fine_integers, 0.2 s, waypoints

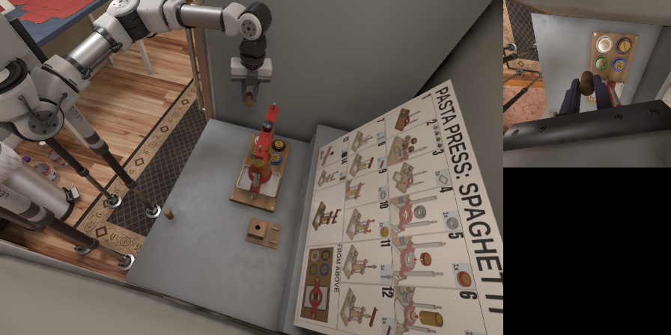R 696 318 259, -1 0 -100, 95 30 -1, 22. Camera 834 -251 753, -10 54 -84, 96 27 6
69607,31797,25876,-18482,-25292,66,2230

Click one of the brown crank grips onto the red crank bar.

74748,27799,34763,-18447,-25277,65,857
